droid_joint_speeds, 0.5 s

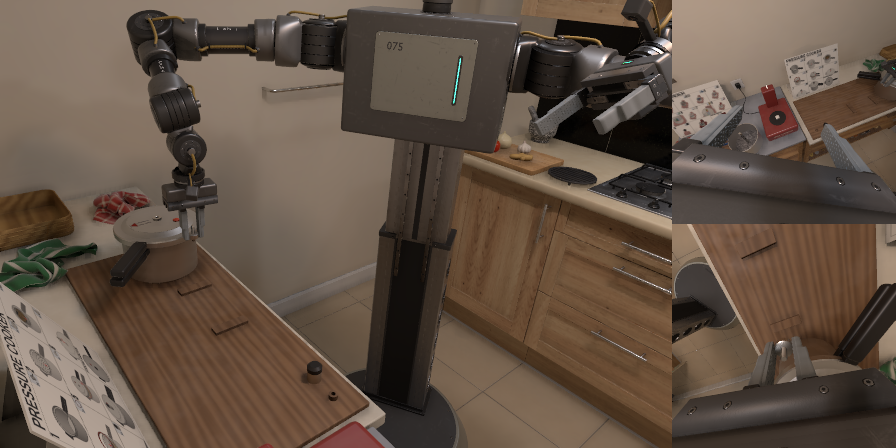R joints 94 66 -124 119 -62 -13 -94, 378 -435 1028, 1 0 -100, 79 -61 1, 23. L joints 81 68 -42 125 -67 7 -93, 519 280 1421, 59 -62 -51, -80 -52 -30, 110. Torso joints 942. Base. Camera 1240 214 1584, -84 -30 -45, -35 93 5

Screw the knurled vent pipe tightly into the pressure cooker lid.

[0.18, 0.53, 0.04, -0.14, -0.19, 0.14, -1.28, 1.00, 0.00, 0.00, 0.00, 0.00, 0.00, 0.00, 0.00, 0.00, 0.000, 0.000, 0.000, 0.000]
